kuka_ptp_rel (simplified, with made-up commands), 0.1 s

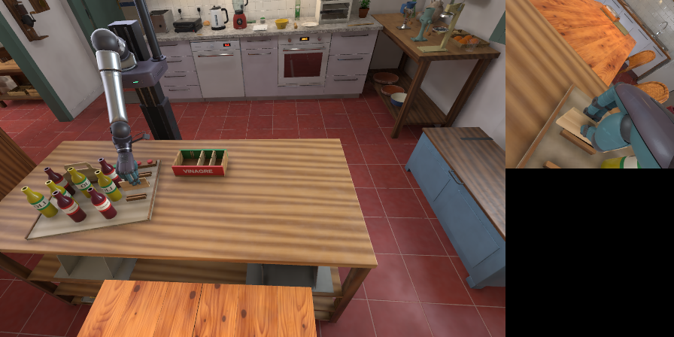R joints -28 72 -13 78 -14 -12 28, 671 222 107, 10 2 -99, 96 27 11, 0, tips 15 40 123, 23 53 125, 6 53 125, -9 41 57, -21 41 52. Torso joints 894. Base. Camera 1362 845 860, -71 -10 -69, -7 100 -7

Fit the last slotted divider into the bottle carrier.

PTP_REL {A1 0.92, A2 -1.56, A3 2.15, A4 1.99, A5 -3.82, A6 -1.24, A7 -1.01}
GRIP(0.2)
SET_ring({ring_x -0.9, ring_y 0.7, ring_z -0.7})
